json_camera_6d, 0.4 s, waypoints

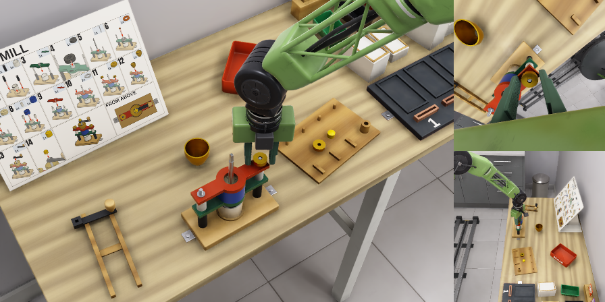R 65 19 1196, -1 61 79, 100 -2 3, 36. Base. Camera 1099, 1 -61 -79
{"arm": {"position": [0.065, 0.019, 1.196], "rotation": [-0.037, -0.794, 0.607, 0.999, -0.025, 0.029], "gripper": 0.036}, "base": [0.000, 0.000, 0.000]}

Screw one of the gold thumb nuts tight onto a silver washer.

{"arm": {"position": [0.066, 0.019, 1.195], "rotation": [-0.648, -0.607, 0.459, 0.761, -0.511, 0.399], "gripper": 0.036}, "base": [0.000, 0.000, 0.000]}
